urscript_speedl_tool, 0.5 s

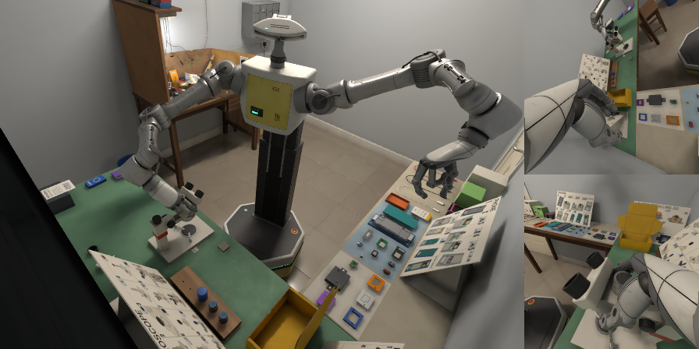R -242 788 772, 32 88 36, 74 1 -68, 72, tips 11 7 134, 26 95 136, 7 96 136, -10 44 68. L 498 480 567, 12 94 -32, 99 -14 -3, 36, tips 14 -25 134, 26 -77 136, 7 -77 136, -11 -43 71. Base. Camera 956, 4 62 78, 100 -7 0

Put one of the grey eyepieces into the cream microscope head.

speedl(in_tool([0.001, 0.001, -0.033, 0.00, 0.00, 0.00]), a=5) # right
rq_move(85) # right
set_thumb([0.000, 0.000, 0.000]) # right
set_index([0.000, 0.000, 0.000]) # right
set_middle([0.000, 0.000, 0.000]) # right
set_ring([0.000, 0.000, 0.002]) # right
speedl(in_tool([-0.004, -0.036, 0.020, 0.01, 0.01, -0.02]), a=5) # left
rq_move(158) # left
set_thumb([-0.001, 0.004, 0.000]) # left
set_index([0.000, -0.004, 0.000]) # left
set_middle([0.000, -0.005, 0.000]) # left
set_ring([0.000, 0.000, 0.000]) # left
set_base([0.000, 0.000, 0.000])
